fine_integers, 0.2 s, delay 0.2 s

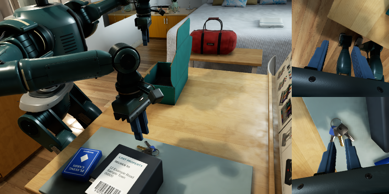R 464 -377 74, 11 -4 -99, -38 -93 -1, 18. L 369 237 136, 0 0 -100, -1 -100 0, 44. Base. Camera 588 -812 450, -20 84 -51, 98 18 -8
46371,-37697,7382,30632,-5980,1775,1804,36894,23654,13622,-31398,162,53,4361,0,0,0

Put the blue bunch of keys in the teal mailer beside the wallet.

44066,-36698,3542,30765,-5354,1808,1804,36880,23634,13634,-31395,162,52,4361,-6,-2,3
